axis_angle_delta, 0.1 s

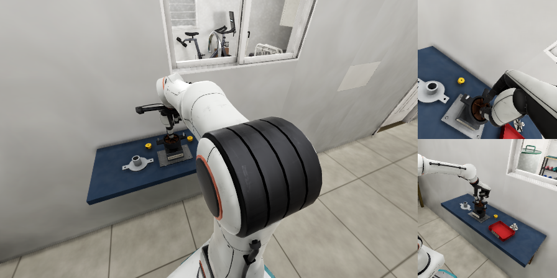R 589 -137 150, -1 0 -100, 95 -30 -1, 0, tips 22 53 176, 22 84 178, 10 62 92, -14 58 81, -31 58 73. Base. Camera 9 102 613, 60 -48 -64, -63 -78 0

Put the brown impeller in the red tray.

position: 0.1 0.0 2.6; rotation: -0.50 -0.87 0.00 0.6; thumb: 0.4 3.5 -1.5; index: 0.7 -3.5 -1.6; middle: 0.0 0.1 -0.3; ring: -0.1 0.2 -0.1; little: 0.0 0.0 -0.1
base: 0.0 0.0 0.0
